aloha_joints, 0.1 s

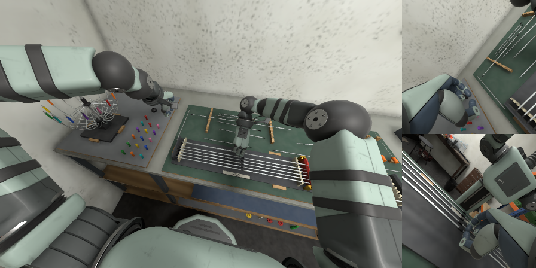R joints 116 -1 18 68 -33 -93 -123, 443 -86 57, -16 -3 -99, -98 13 15, 0, tips 15 33 91, 17 44 92, 5 37 59, -9 34 52. L joints 158 40 43 122 56 -6 -15, 474 210 204, 0 0 -100, -100 0 0, 2, tips 14 -29 91, 15 -51 92, 5 -37 62, -8 -34 55. Torso joints 591. Base. Head 12 52. Camera 128 17 557, 60 13 -79, 21 -98 0
[2.749, 0.694, 0.748, 2.136, 0.976, -0.108, -0.263, 0.03, 0.014, -0.029, 0.091, 0.015, -0.051, 0.092, 0.005, -0.037, 0.062, -0.008, -0.034, 0.055, 2.016, -0.018, 0.312, 1.186, -0.573, -1.627, -2.152, 0.00, 0.015, 0.033, 0.091, 0.017, 0.044, 0.092, 0.005, 0.037, 0.059, -0.009, 0.034, 0.052, 0.591, 0.000, 0.000, 0.000, 0.210, 0.905]

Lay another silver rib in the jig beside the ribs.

[2.749, 0.694, 0.748, 2.136, 0.976, -0.108, -0.263, 0.03, 0.014, -0.029, 0.091, 0.015, -0.051, 0.092, 0.005, -0.037, 0.062, -0.008, -0.034, 0.055, 2.006, -0.023, 0.307, 1.179, -0.574, -1.621, -2.154, 0.00, 0.015, 0.035, 0.089, 0.017, 0.042, 0.090, 0.005, 0.037, 0.060, -0.009, 0.034, 0.052, 0.591, 0.000, 0.000, 0.000, 0.210, 0.905]
